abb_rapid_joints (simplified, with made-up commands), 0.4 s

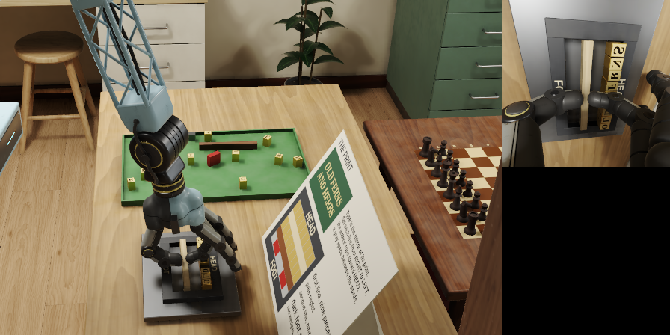R joints 10 29 1 132 12 11 -30, 562 -70 36, 15 2 -99, 98 16 15, 5, tips 0 -16 158, 30 94 176, 0 12 161, -30 95 176. Torso joints 514. Camera 698 -1245 1030, -1 84 -55, 100 3 3
MoveAbsJ [9.8,28.5,0.5,132.5,11.5,11.0,-29.8], v10, fine, tool0;
g_MoveTo 4.7;
Set_thumb [0.0,-16.1,157.7];
Set_index [30.3,94.2,175.8];
Set_middle [0.0,11.9,160.7];
Set_ring [-30.3,94.7,176.3];
Set_torso [513.6];

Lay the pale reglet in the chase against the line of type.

MoveAbsJ [11.8,28.1,2.7,132.9,12.1,9.2,-30.8], v30, fine, tool0;
g_MoveTo 18.6;
Set_thumb [0.0,-23.7,157.8];
Set_index [30.3,114.2,164.8];
Set_middle [0.0,20.5,159.7];
Set_ring [-30.3,111.7,167.3];
